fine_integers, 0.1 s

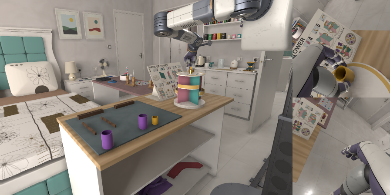R 370 -390 542, 0 0 -100, 100 0 0, 96, tips 15 -12 123, 21 106 124, 4 106 125, -13 107 122, -28 104 102. L 541 -27 252, 1 -4 -100, -87 50 -3, 27, tips 15 -26 124, 24 -68 125, 6 -67 125, -10 -43 56, -22 -42 51. Base. Camera -324 876 403, 82 -49 -29, -51 -86 -3
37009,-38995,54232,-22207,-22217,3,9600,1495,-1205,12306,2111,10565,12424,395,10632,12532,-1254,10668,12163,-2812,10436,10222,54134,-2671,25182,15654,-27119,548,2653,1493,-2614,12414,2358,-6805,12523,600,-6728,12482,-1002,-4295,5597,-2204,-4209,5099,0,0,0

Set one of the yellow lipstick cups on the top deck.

37003,-38984,54238,-22205,-22221,3,9600,1492,-1201,12307,2112,10562,12425,393,10631,12533,-1256,10666,12164,-2813,10435,10223,54133,-2673,24882,15650,-27111,550,1149,1617,-3700,12182,2253,-6042,12355,601,-6425,12381,-1011,-4318,5577,-2140,-4129,5082,1,5,3
